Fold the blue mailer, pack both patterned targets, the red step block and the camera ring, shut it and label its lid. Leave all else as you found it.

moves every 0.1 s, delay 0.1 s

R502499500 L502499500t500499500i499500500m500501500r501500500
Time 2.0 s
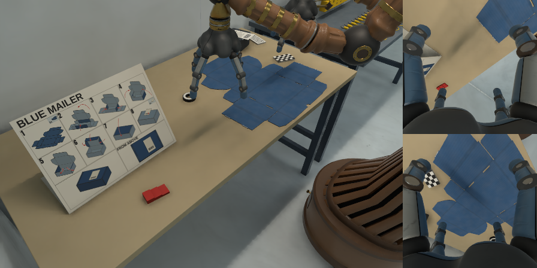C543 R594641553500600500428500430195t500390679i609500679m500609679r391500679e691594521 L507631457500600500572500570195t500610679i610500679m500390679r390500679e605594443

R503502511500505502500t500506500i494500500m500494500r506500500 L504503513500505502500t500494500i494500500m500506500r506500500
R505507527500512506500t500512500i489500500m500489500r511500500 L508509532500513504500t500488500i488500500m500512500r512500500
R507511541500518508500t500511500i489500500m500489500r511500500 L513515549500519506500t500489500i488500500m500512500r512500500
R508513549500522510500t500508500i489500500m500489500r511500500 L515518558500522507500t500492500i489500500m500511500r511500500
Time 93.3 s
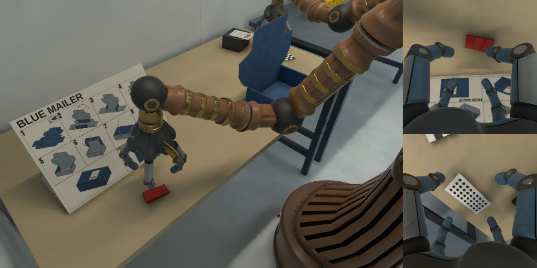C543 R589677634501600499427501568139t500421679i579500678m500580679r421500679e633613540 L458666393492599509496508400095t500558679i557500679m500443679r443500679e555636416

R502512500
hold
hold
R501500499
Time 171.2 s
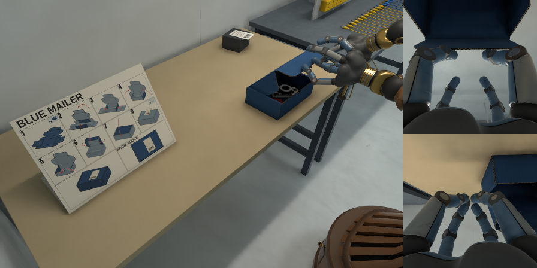C543 R625654526446569549417446485015t500483679i517500679m501517679r483500679e763604465 L594626489429497570449571451077t500549679i549500679m500452679r452500679e646609337

Re497503490
Re495505483
Re494505482
Re494505483 Li504503500
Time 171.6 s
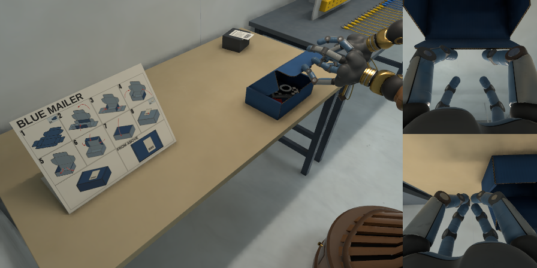C543 R625655526446569549417446485015t500483679i517500679m501517679r483500679e762605461 L594626489429497570449571451077t500549679i549500680m500452679r452500679e646609337

Re494504484
Re494504485
Re494504486
Re494503486
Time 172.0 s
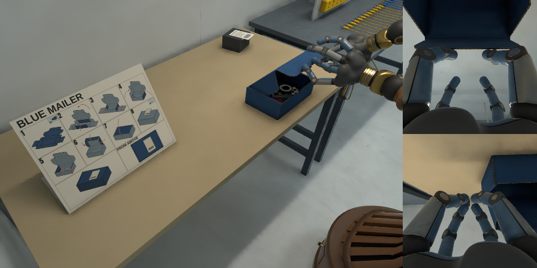C543 R625654526446569549417446485015t500483679i517500679m501517679r483500679e760607454 L593626489429497570449571451077t500549679i549500679m500452679r452500679e646609337

Re493503487
Re493503488
Re494502488
Re494502489
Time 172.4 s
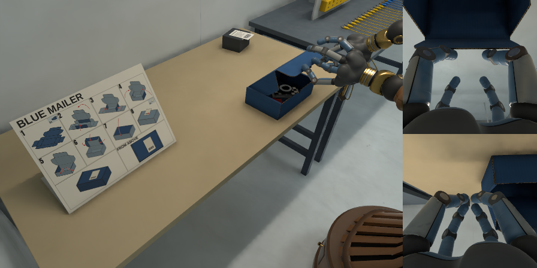C543 R625654526446569549417446485015t500483679i517500679m501517679r483500679e757608448 L593626489429497570449571451077t500549679i549500679m500452679r452500679e646609337

Re494502489
Li503502500
Re496501495
hold
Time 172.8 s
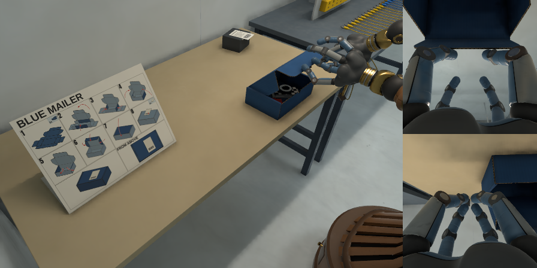C543 R625654526446569549417446485015t500483679i517500679m501517679r483500679e755609444 L593626489429497570449571451077t500549679i549500679m500452679r452500679e646609337

hold
Li503502501
hold
hold
R499502504491498499500t500495500i506500500m499505500r495500500
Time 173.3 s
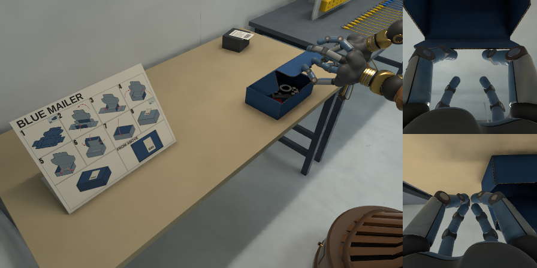C543 R625654526446569549417446485015t500483679i517500679m501517679r483500679e755609443 L593626489429497570449571451077t500549679i549500679m500452679r452500679e646609337

R497505509482495498500t500489500i511500500m499511500r489500500
R495505512478493498500t500485500i516500500m500515500r484500500
R495505512477493497500t500483500i518500500m500518500r482500500 Li502502501
R494504511477493497500t500483500i519500500m500519500r481500500
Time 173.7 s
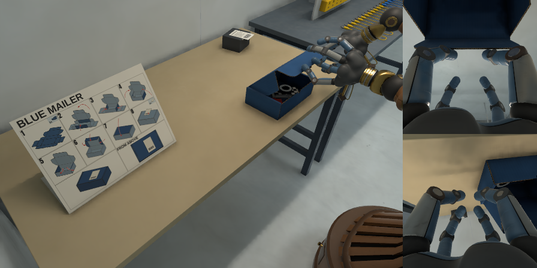C543 R623657529446580526417445494039t500470679i529500678m500529678r471500678e744610445 L594626489429497570449571451077t500549679i549500679m500452679r452500679e646609337

R493504511478494497500t500483500i519500500m500519500r481500500
R493505510479494497500t500483500i518500501m500519501r481500501
R492505510479494497500t500482500i518500501m500518501r482500501
R490506510479494497500t500482500i518500500m500518500r482500500
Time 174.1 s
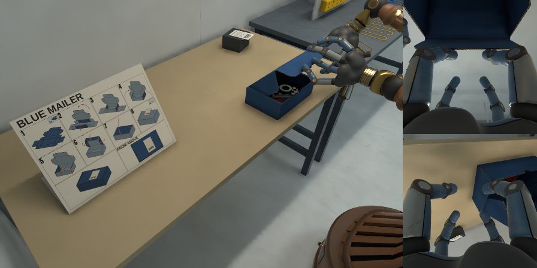C543 R620660533447585493415447503085t500448679i552500679m500552679r448500679e717610449 L594626489429497570449571451077t500549679i549500679m500452679r452500679e646609337

R487508510480494497500t500483500i518500500m500518500r482500500
R485511509481494497500
R484513507483495497500
R484513504488496497500
